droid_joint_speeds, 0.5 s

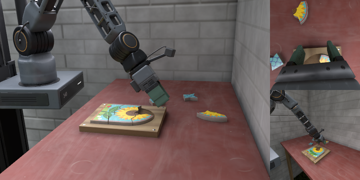R joints 28 33 110 102 6 50, 553 -239 929, 59 -19 -78, -3 -98 21, 68. Torso joints 519. Camera 563 -967 1176, -12 95 -29, 99 11 -3

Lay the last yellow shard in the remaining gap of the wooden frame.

[-0.31, 0.30, -0.56, 0.87, -0.63, -0.04, 0.28, 0.000]
